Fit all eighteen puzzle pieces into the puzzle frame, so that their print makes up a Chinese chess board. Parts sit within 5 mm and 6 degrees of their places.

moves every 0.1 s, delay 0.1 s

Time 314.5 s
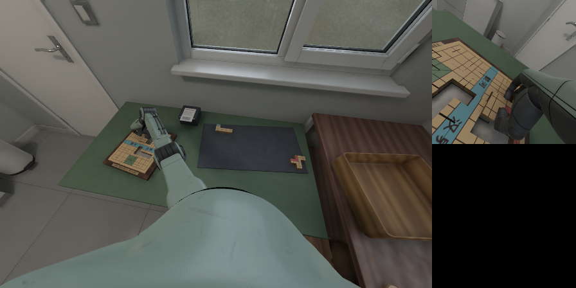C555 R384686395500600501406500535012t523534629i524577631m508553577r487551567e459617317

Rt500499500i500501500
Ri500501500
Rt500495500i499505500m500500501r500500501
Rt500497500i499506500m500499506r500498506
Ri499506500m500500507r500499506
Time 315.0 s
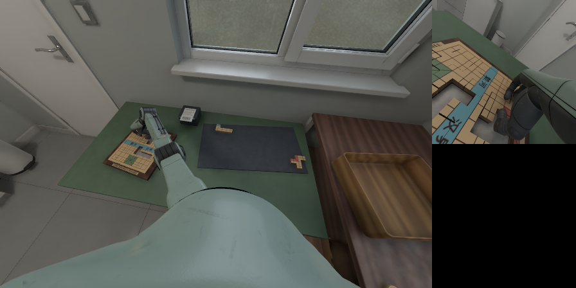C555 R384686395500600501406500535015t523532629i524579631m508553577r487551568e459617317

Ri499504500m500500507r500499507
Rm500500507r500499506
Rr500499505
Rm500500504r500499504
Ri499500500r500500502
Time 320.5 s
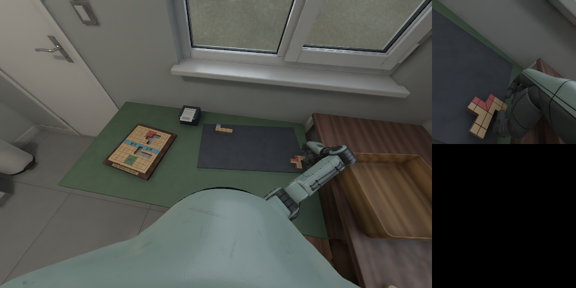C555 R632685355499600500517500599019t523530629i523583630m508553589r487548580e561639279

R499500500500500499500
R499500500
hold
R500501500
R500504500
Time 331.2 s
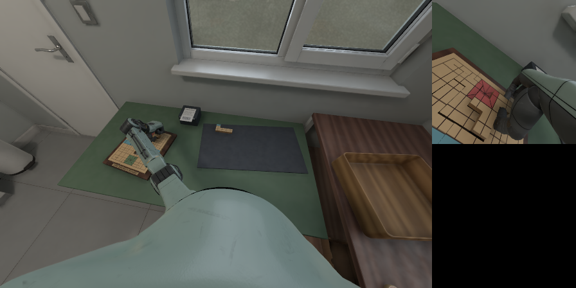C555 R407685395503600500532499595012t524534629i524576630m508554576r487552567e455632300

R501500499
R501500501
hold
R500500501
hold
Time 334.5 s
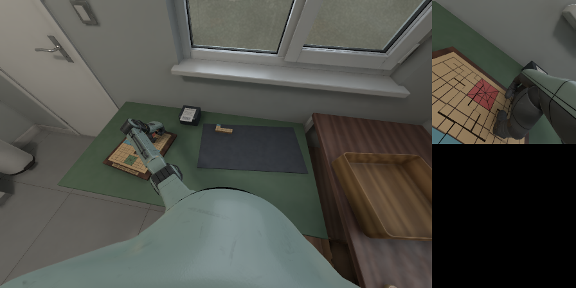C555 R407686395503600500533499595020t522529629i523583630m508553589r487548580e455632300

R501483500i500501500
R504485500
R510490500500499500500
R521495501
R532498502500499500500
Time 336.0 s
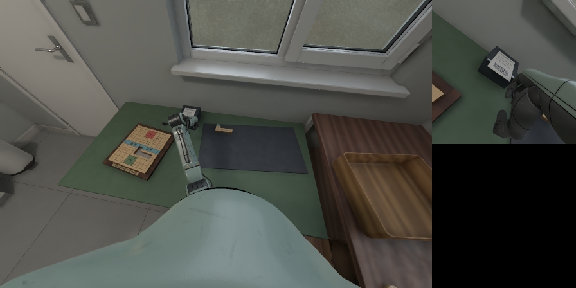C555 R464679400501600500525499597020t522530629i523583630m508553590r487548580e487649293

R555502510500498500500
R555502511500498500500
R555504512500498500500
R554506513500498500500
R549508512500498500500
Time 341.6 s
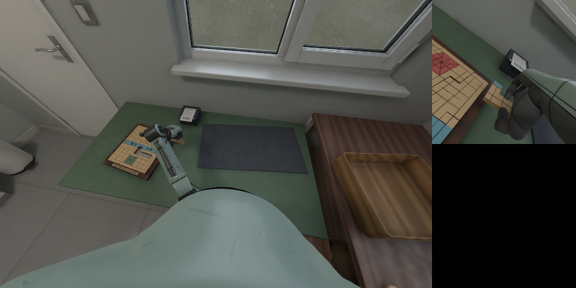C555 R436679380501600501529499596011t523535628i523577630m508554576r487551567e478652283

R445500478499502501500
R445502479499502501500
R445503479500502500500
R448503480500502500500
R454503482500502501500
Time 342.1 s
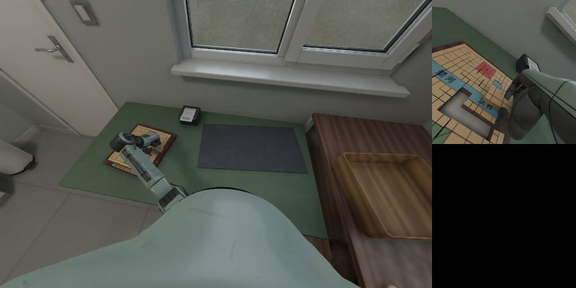C555 R402681367501600501534499594011t523535628i523577630m508554576r487551567e459645282

R465504486
R477504490
R487503495
R495502498
R499501499500500500500
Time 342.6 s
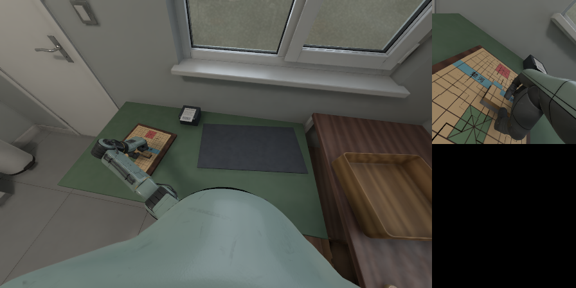C555 R390682363500600501535499594011t523535628i523577630m508554576r487551567e452641282

hold
hold
R500501500500500502500
R500503500499500502500
R501503500499500502500
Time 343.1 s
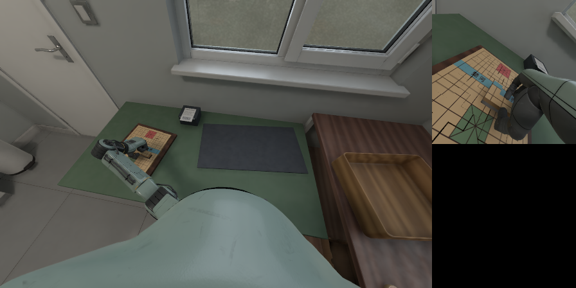C555 R390683362499600501535499594011t523535628i523577630m508554576r487551567e452641281

R500503500
R500503499
R500503499
R500504500
R501504500
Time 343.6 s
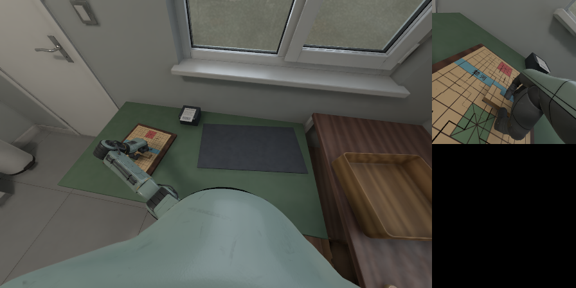C555 R390685362498600500535500594011t523535628i523577630m508554576r487551567e453642281

R501503500
R500502500
hold
R500500500
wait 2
Rt500506498i501493497
Rt501500500i500499500
Rt500499500i500501500
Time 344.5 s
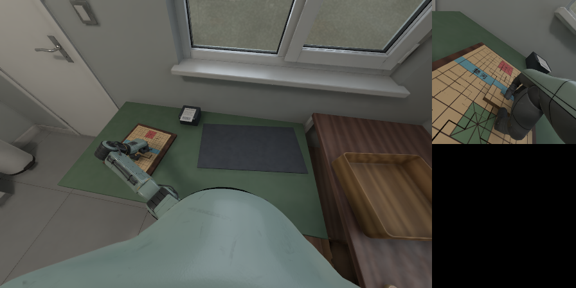C555 R390687362498600500535500594012t523535628i523577630m508554576r487551567e453642281

hold
R500500500t500499500i500501500
Rt500498500i500501500
Rt500495500i500504499
Rt500495500i499505500
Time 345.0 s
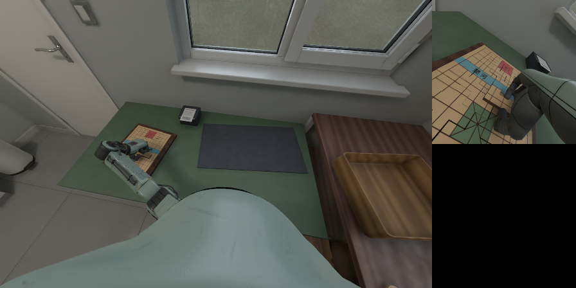C555 R390687362498600500535500594015t523532629i523579630m508554576r487551567e453642281

Rt499498500m500499503r500499502
Rm500499507r500499506
Rm500500507r500497507
Rm500499506r500499506
hold
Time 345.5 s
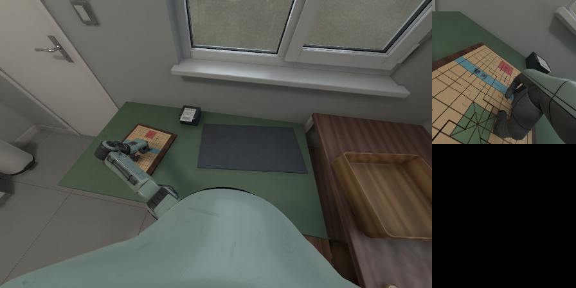C555 R390687362498600500535500594020t522529629i523583630m508553583r487549573e453642281

Rr500500501
R500498500
R500494500
R500489500m500500501r500500502
R500484500m500500503r500500503
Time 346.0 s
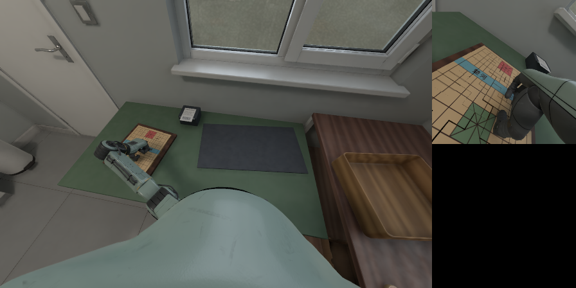C555 R390685362498600500535500594019t522529629i523583630m508552585r487549575e453642281

R500484500m500500503r500500503
R500487500m499501503r500500503
R500492500
hold
Rm500500501
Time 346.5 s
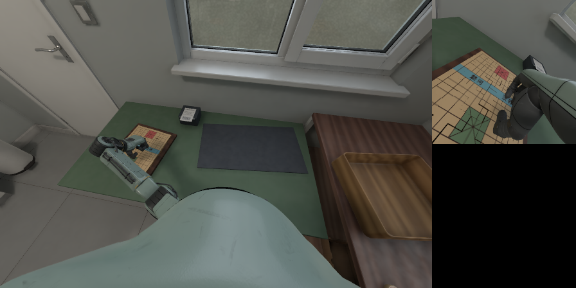C555 R390678362498600500535500594020t522529629i523583630m508553589r487549579e452641282

hold
hold
R501492500t500496500i500503500
R501483500t500493500i499507500
R502472498500499500500t496490507i498509506
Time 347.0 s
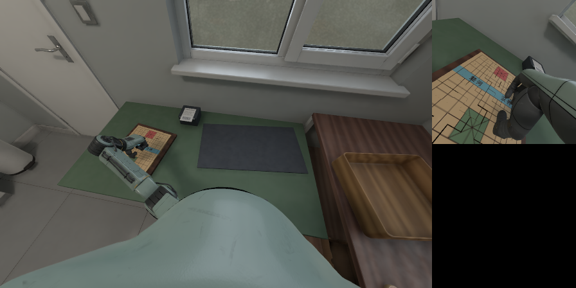C555 R390676362498600501535500594022t522527629i522585630m508553590r487549580e452641282

R505463494500497500500t495490513i497510512
R513460486500494500500t498489516i498510516
R521463478500492499500t500492513i499510513
R527473472500490499500t503493507i500507507
R530484468499488499500
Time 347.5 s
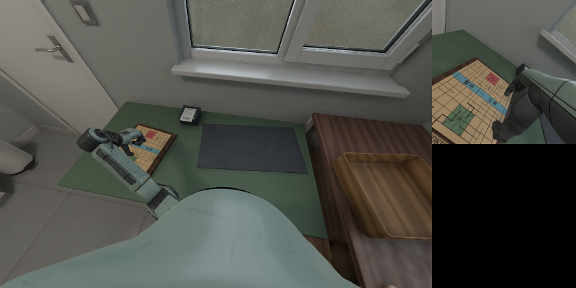C555 R399656353497600501523499597049t519511648i519604650m508553590r487549580e456645279

R532495467499487499500
R532502467499488500500t500498500
R526505473499490500500t499498500
R518504481499493499500
R510504490499496499500
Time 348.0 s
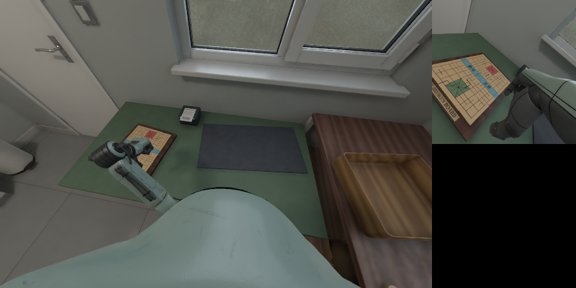C555 R413655338497600501504500600052t520508648i519605650m508553590r487549580e470655269

R504503496
hold
hold
hold
hold
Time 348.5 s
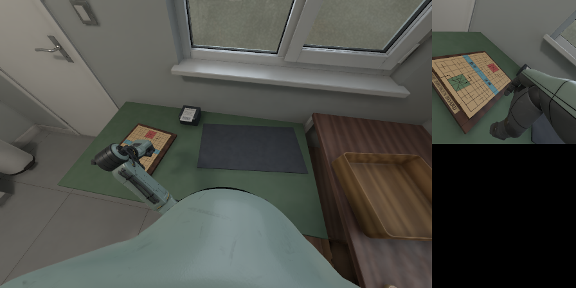C555 R414656337498600500502500600052t520507648i519605650m508553590r487549580e471655268

hold
hold
hold
hold
hold
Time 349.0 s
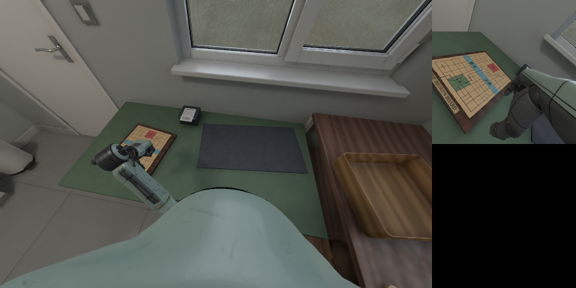C555 R414656337498600500502500600052t520507648i519605650m508553590r487549580e471655268

done
